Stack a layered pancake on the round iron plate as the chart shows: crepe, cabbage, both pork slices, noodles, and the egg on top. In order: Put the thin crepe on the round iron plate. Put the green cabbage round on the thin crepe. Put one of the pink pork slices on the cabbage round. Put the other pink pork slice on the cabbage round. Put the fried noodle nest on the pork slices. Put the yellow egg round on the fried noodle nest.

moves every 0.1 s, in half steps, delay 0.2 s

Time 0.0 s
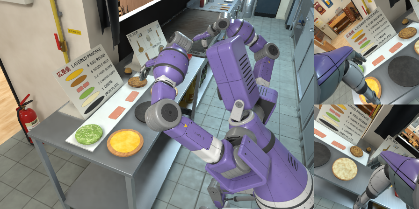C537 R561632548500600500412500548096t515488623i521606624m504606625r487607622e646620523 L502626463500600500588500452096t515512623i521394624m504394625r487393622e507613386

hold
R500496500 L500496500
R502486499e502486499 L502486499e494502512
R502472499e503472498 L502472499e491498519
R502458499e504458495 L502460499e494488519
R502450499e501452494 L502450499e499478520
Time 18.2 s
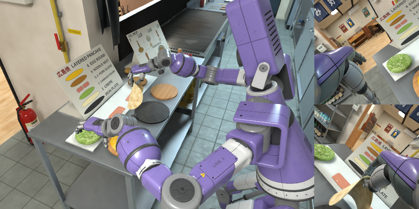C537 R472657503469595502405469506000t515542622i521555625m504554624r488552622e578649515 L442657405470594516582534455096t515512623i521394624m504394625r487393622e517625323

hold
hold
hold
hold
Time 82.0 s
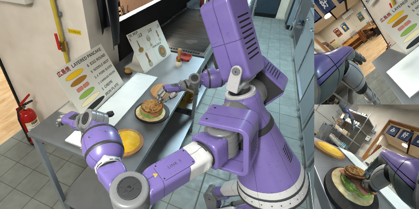C537 R511688506445582484421443477001t516541623i521557625m504557625r488552622e628648517 L420657414472594519578534447096t515512623i521394624m504394625r487393622e486625324

R503498500t500498500i500500499m500501499r500505500
Rt500492501i500505500m500505499r500508499
R503498500t500495501i500503501m500503500r500506500
Rt500491501i500507501m500507501r500508500
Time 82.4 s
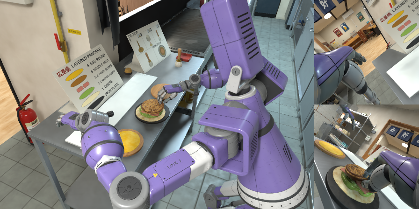C537 R511688506445582484421443477003t515539624i521557625m504557625r488554622e628648517 L420657414472594519578534447096t515512623i521394624m504394625r487393622e486625324

R503498500t500494500
Rt500496500i500503500
Rm500501500
hold
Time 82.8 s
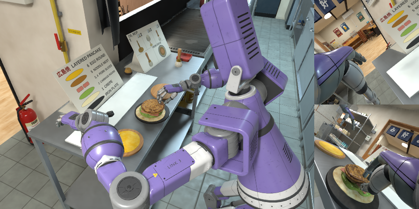C537 R511688506445582484421443477019t515529625i521564626m504564626r488564621e628648517 L420657414472594519578534447096t515512623i521394624m504394625r487393622e486625324

hold
R510498503t500498500i500503500m500502500r500503500
R519496506i500502500
R523496505t500496500i500505500m500505500r500505500e522482499
R521494505t500499500i500502500m500502500r500501500
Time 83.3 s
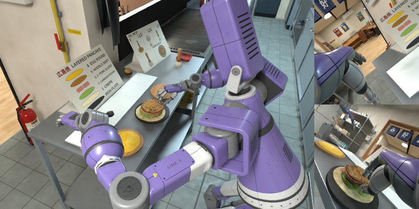C537 R512688506445582484421443477022t515528625i521565626m504565626r488566621e629647517 L420657414472594519578534447096t515512623i521394624m504394625r487393622e486625324

R518490504500500497500t500496500i500504500m500504500r500504500
R515484504501500492500t500498500i500501500m500501500r500501500
R508466501504498482500t500495500i500504500m500504500r500505500
R501454494507498475500t500499500i500501500m500501500r500501500e487454516
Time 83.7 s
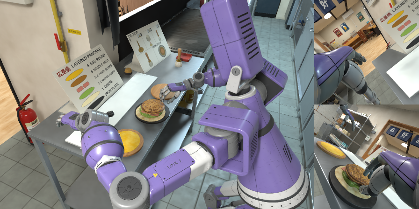C537 R517686507446582485421443477029t515525625i521569626m504569626r488569621e633644517 L420657414472594519578534447096t515512623i521394624m504394625r487393622e486625324

R484460474508496477500t500495500i500505500m500505500r500505500
R466478453508494480500t500499500i500501500m500501500r500501500
R449490431510490483500t500494500i500506500m500506500r500506500
R438498416511486485500t500499500i500501500m500501500r500501500
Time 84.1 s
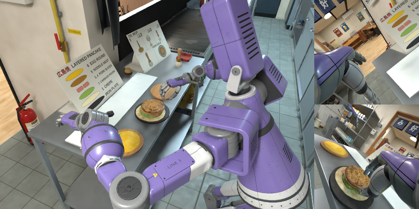C537 R516678504460591488414458472038t515520625i521574626m504574626r488574622e627637521 L420657414472594519578534447096t515512623i521394624m504394625r487393622e486625324

R434504410510484486500t500494500i500506500m500506500r500506500
R435508409510484486500t500499500i500501500m500501500r500501500
R435512409510486486500t500493500i500506500m500506500r500506500e384528492
R436514410508486487500t500499500i500501500m500501500r500501500
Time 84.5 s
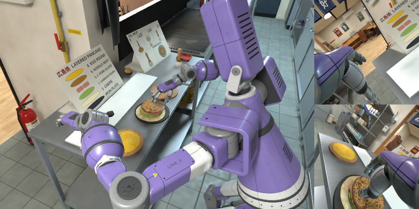C537 R506678489470595491413469462045t515517625i521577626m504577626r487577622e612643522 L420657414472594519578534447096t515512623i521394624m504394625r487393622e486625324

R436516410508484487500t500494500i500506500m500506500r500506500
R439518413510486486500t500498500i500502500m500501500r500501500
R441520417509486489500t500493500i500507500m500506500r500507500
R446520423507486490500t500498500i500502500m500502500r500502500
